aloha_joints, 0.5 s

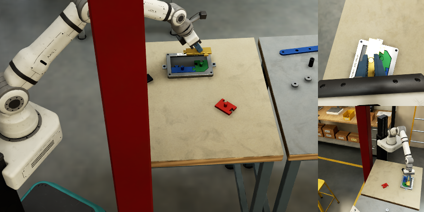R joints 29 49 75 -9 28 16, 714 -382 92, 37 -29 -88, -62 -79 0, 12. Torso joints 526. Base. Camera -724 -1061 1517, 57 35 -75, 50 -86 -2
[0.506, 0.860, 1.315, -0.164, 0.490, 0.285, 0.11, 0.526, 0.000, 0.000, 0.000]

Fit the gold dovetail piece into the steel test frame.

[0.465, 0.908, 1.335, -0.242, 0.432, 0.403, 0.00, 0.526, 0.000, 0.000, 0.000]
